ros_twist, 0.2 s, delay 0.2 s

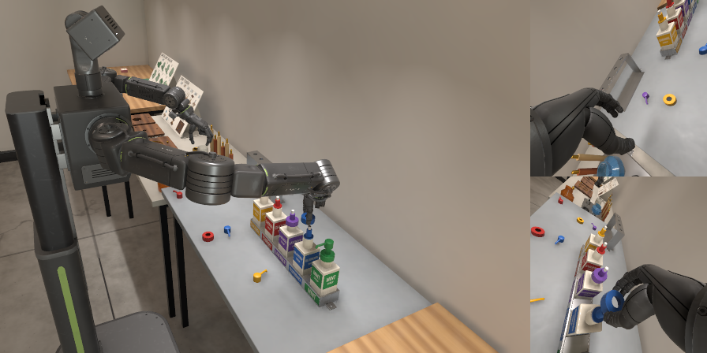R 536 -395 215, -1 1 -100, 51 86 1, 32, tips 13 15 104, 20 60 105, 5 59 106, -9 36 47, -18 35 42. L 454 268 203, 0 0 -100, -87 50 0, 45, tips 12 -11 104, 20 -68 105, 5 -68 106, -8 -34 55, -18 -33 50. Base. Camera -46 -1177 829, 43 78 -45, 88 -47 4

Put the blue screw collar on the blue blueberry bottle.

right_twist: {linear: {x: -0.002, y: 0.000, z: 0.001}, angular: {x: 0.00, y: 0.00, z: 0.00}}
right_gripper: {position: 0.018}
right_thumb: {thumb_x: 0.000, thumb_y: 0.000, thumb_z: 0.000}
right_index: {index_x: 0.000, index_y: 0.000, index_z: 0.000}
right_middle: {middle_x: 0.000, middle_y: 0.000, middle_z: 0.000}
right_ring: {ring_x: 0.000, ring_y: 0.000, ring_z: 0.000}
right_little: {little_x: 0.000, little_y: 0.000, little_z: 0.000}
left_twist: {linear: {x: -0.002, y: 0.000, z: 0.001}, angular: {x: 0.00, y: 0.00, z: 0.00}}
left_gripper: {position: 0.045}
left_thumb: {thumb_x: 0.000, thumb_y: 0.000, thumb_z: 0.000}
left_index: {index_x: 0.000, index_y: 0.000, index_z: 0.000}
left_middle: {middle_x: 0.000, middle_y: 0.000, middle_z: 0.000}
left_ring: {ring_x: 0.000, ring_y: 0.000, ring_z: 0.000}
left_little: {little_x: 0.000, little_y: 0.000, little_z: 0.000}
cmd_vel: {linear: {x: 0.000, y: 0.000}, angular: {z: 0.00}}
